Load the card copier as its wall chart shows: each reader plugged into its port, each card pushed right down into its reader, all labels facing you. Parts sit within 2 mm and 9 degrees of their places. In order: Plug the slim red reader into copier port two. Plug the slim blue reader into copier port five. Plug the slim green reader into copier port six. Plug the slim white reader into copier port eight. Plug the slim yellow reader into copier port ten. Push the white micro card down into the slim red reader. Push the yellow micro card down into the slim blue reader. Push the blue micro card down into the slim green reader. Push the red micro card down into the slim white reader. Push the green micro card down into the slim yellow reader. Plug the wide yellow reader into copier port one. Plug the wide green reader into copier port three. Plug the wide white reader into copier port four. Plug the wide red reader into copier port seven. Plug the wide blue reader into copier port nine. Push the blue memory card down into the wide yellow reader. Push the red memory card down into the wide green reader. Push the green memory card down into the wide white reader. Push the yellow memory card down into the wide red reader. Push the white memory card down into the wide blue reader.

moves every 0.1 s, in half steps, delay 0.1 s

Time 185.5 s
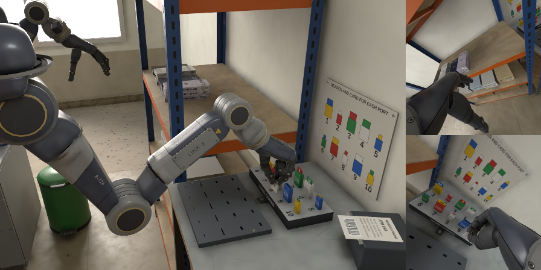C526 R543620433504600501596496527000t515541624i524552625m506553625r490542556l478542551e456613397 L405581529500600500414499448096t515512623i521394624m504394625r487393622l472396602e332588516

R542496524
R522508511
R508512502
R502510498
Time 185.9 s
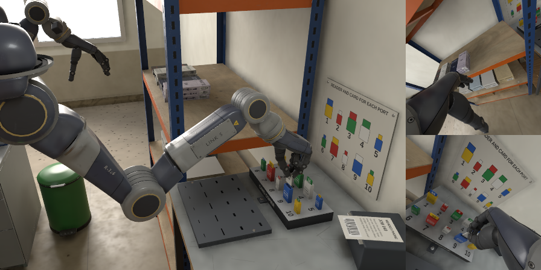C526 R552620438505600501596495527000t515541624i524552625m506553625r490542556l478542551e463608401 L405581529500600499414499448096t515512623i521394624m504394625r487393622l472396602e332588516

hold
R498502498
hold
hold
hold
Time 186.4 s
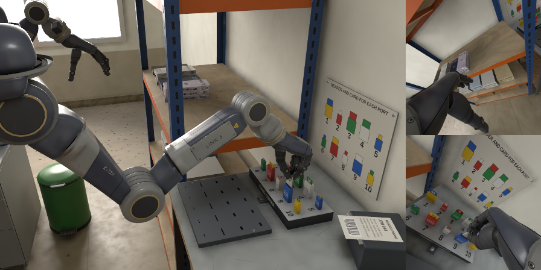C526 R552621438505600501596494527000t515541624i524552625m506553625r490542556l478542551e462608401 L405581529500600499414499448096t515512623i521394624m504394625r487393622l472396602e332588516

hold
R498502500502506498500
R498504500502510498500
R498506498500506498500
R498508498
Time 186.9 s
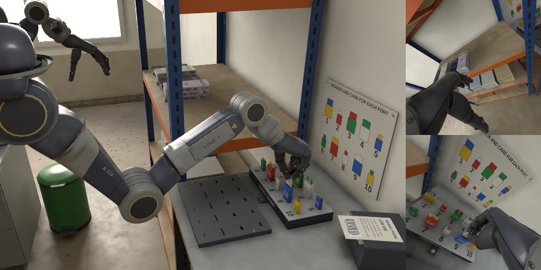C526 R552621438506600502597493523000t515541624i524552625m506553625r490542556l478542551e462609401 L405581529500600499414499448096t515512623i521394624m504394625r487393622l472396602e332588516

R498510498
R498510498
hold
hold
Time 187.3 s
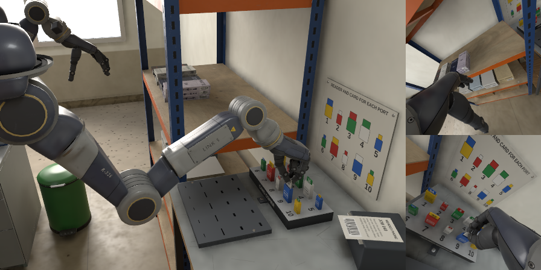C526 R552624438507600502597493522000t515541624i524552625m506553625r490542556l478542551e461610401 L405581529500600499414499448096t515512623i521394624m504394625r487393622l472396602e332588516

hold
R498508498
R498518498
R498518498i499494498m500494497r500501499
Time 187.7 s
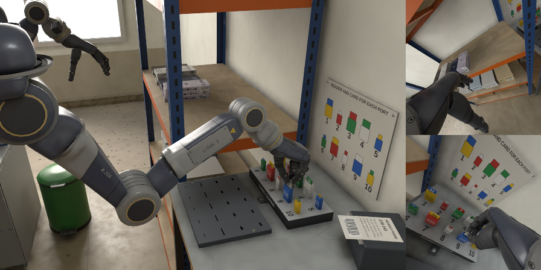C526 R552625438507600502597493522000t515541624i524552625m506553625r490542556l478542551e460610401 L405581529500600499414499448096t515512623i521394624m504394625r487393622l472396602e332588516

R498514498
R500508498
hold
hold
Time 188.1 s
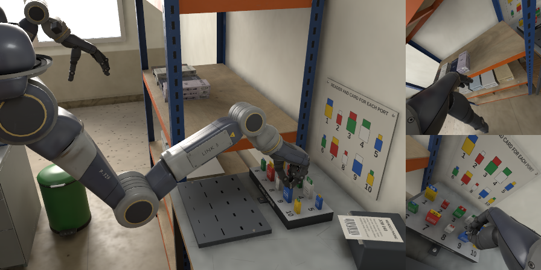C526 R552627438507600502597493522000t515541624i524552626m507553625r490543556l478542551e459611400 L405581529500600500414500448096t515512623i521394624m504394625r487393622l472396602e332588516

hold
R498502498t501506498i499497499m499497499
R498500498t500501500i500501500m500500501
R498500498t500499500i500502500m500501500
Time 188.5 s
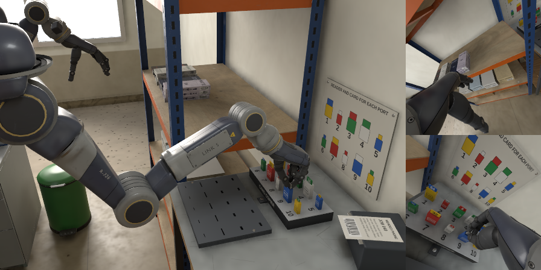C526 R552627438507600502597493522000t515540624i524553626m506554625r490543556l478542551e460610400 L405581529500600499414499448096t515512623i521394624m504394625r487393622l472396602e332588516

Rt500498500i500503500m500503500
Rt500497500i500504500m500504500
Rt500492500i500509500m500508500r500499502l500499501
R498496498t500484500i500516500m500515500r501497503l501498505
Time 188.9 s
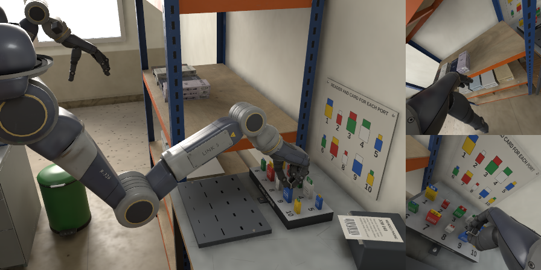C526 R552627438507600502597493522005t514537624i524557626m507557625r490543556l478542551e460611400 L405581529500600499414499448096t515512623i521394624m504394625r487393622l472396602e332588516

R498494498t500478500i499518500m500520500r500498506l500499503
R498490498t500478500i500522500m500522500r500499504l501498503
R500484498l501498503
R498476498r500500502
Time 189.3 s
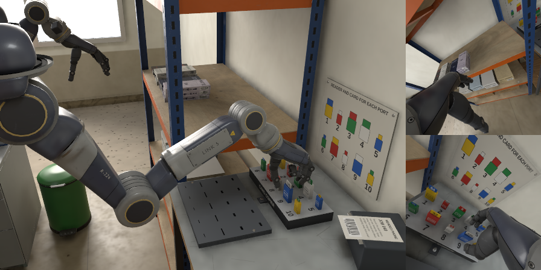C526 R552626438507600502597493522054t514513624i524581626m507582626r490540561l479539555e460610400 L405581529500600500414499448096t515512623i521394624m504394625r487393622l472396602e332588516

R495466495500500502500r500500502
R479454485t501499500r500500502l500500502
R460450475500500502500r500500502
R438458464499498504500r500500502
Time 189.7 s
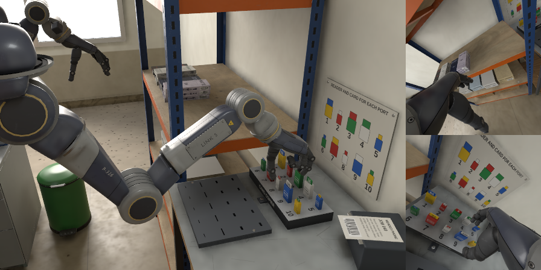C526 R549617437506600501597494522063t515508624i524586626m507586625r490540564l479538558e461609401 L405581529500600499414499448096t515512623i521394624m504394625r487393622l472396602e332588516

R424468456499498504500r500500502l500501501
R417480451499498506500
R415488450499496506500
R415494450499496506500
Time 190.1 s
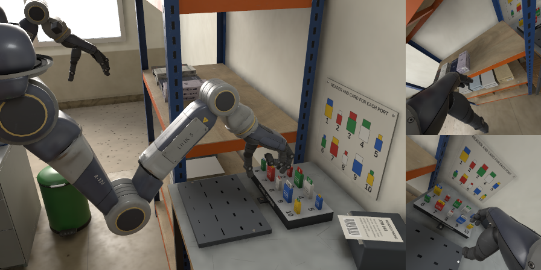C526 R530611426503600501597496524063t515508624i524586626m507586625r490540566l478539560e453615396 L405581529500600499414499448096t515512623i521394624m504394625r487393622l472396602e332588516

R417498451499498506500
R427500457
R442500467499498504500
R459502474
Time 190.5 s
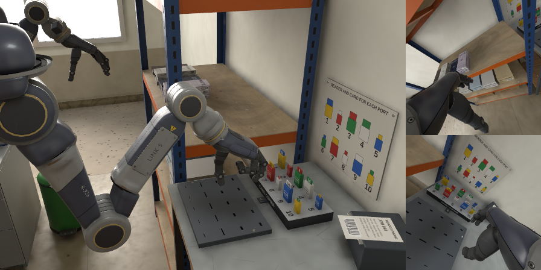C526 R514610417501600500597499526063t515508624i524586626m507586625r490540566l478539560e444619390 L405581529500600499414499448096t515512623i521394624m504394625r487393622l472396602e332588516

R475502484
R488500491
hold
R498500498
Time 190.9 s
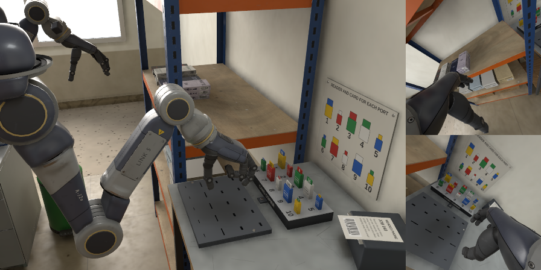C526 R510611415501600500597499526063t515508624i524586626m507586625r490540566l478539560e442620389 L405581529500600499414499448096t515512623i521394624m504394625r487393622l472396602e332588516

hold
hold
hold
hold
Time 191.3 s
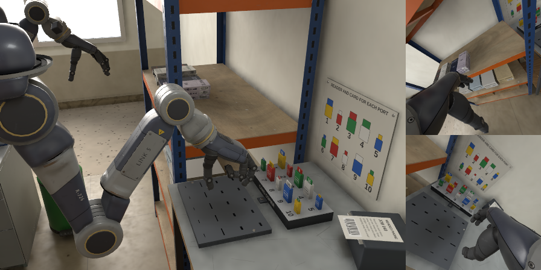C526 R510611415500600500597500526063t515508624i524586626m507586625r490540566l478539560e442620389 L405581529500600499414499448096t515512623i521394624m504394625r487393622l472396602e332588516

hold
hold
hold
hold
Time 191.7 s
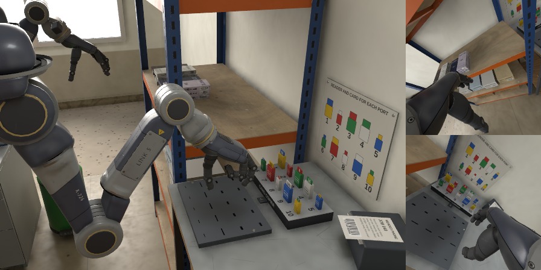C526 R510611415500600500597500526063t515508624i524586626m507586625r490540566l478539560e442620389 L405581529500600499414499448096t515512623i521394624m504394625r487393622l472396602e332588516

done
